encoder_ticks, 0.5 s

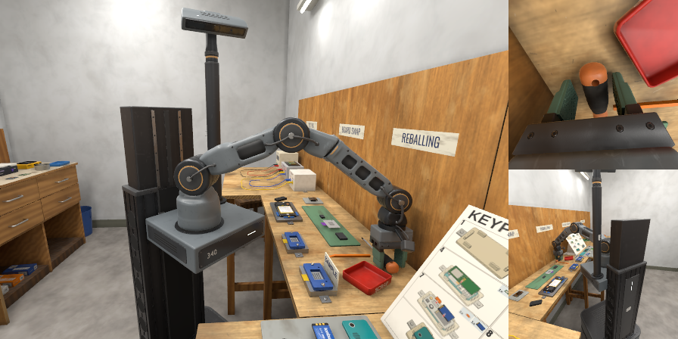R joints -32 59 68 -5 51 -99, 561 299 22, 6 -4 -100, -72 -69 -2, 53. Torso joints 487. Base. Camera 678 -438 434, -64 73 -22, 75 66 1
1683,2719,2821,1990,2633,926,53,487,0,0,2048

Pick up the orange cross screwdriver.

1773,2791,2704,2304,2791,685,53,487,0,0,2048
